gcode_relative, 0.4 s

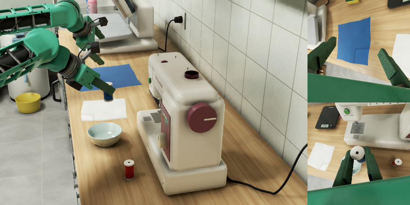R 289 -22 208, 72 25 -65, 33 -94 1, 26. L 313 410 191, 49 51 -71, -15 -76 -64, 104. Camera 152 -1121 689, 21 88 -43, 97 -23 0

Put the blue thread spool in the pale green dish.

T1 G91 G1 X-23.8 Y38.1 Z-72.3 A-0.4 B0.1 C5.2 S16.8
